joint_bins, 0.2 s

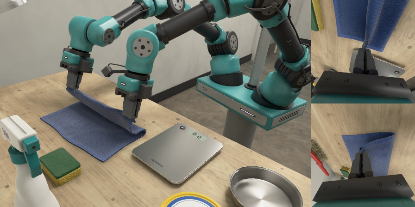R joints -15 60 52 -22 52 -84, 872 -93 996, 36 11 -93, -89 -27 -38, 4. L joints -13 48 76 -35 52 -42, 790 173 997, 25 8 -97, -92 -28 -26, 4. Camera 1074 715 1358, -49 -73 -48, -84 55 4

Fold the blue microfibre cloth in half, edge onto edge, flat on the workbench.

130 145 105 128 116 124 0 133 141 111 119 121 128 0
